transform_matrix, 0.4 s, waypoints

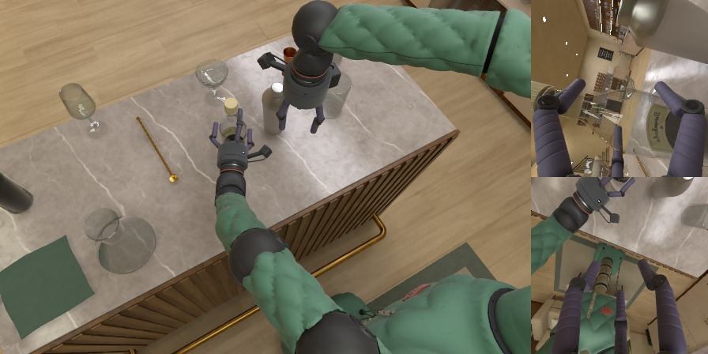R 599 49 402, 0 0 -100, 82 -57 0, 63. L 796 108 177, 86 -50 0, -35 -61 -71, 102. Camera 264 341 1047, 35 -23 -91, -48 -87 4
right matrix: 0.575 0.818 -0.002 0.599 0.818 -0.575 -0.003 0.049 -0.004 0.000 -1.000 0.402; gripper: 0.063
left matrix: -0.357 -0.354 0.865 0.796 -0.614 -0.609 -0.502 0.108 0.704 -0.710 0.000 0.177; gripper: 0.102

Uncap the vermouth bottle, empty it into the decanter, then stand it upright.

right matrix: 0.574 0.819 -0.003 0.599 0.819 -0.574 -0.003 0.049 -0.004 -0.001 -1.000 0.402
left matrix: -0.354 -0.354 0.866 0.796 -0.615 -0.609 -0.501 0.108 0.705 -0.710 -0.001 0.175; gripper: 0.062
